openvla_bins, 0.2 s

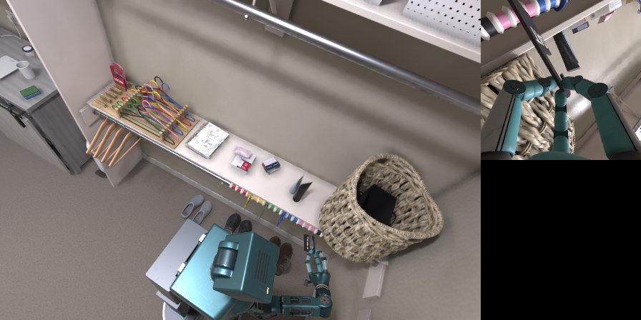R 354 445 1288, -10 -84 54, -44 -45 -78, 9, tips 0 -14 150, 8 5 153, -13 8 152. Base. Camera 2320, 14 -54 -83

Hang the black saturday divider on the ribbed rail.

130 149 157 120 137 153 0 128 128 128 128 128 128 128 128 128 128 128 128
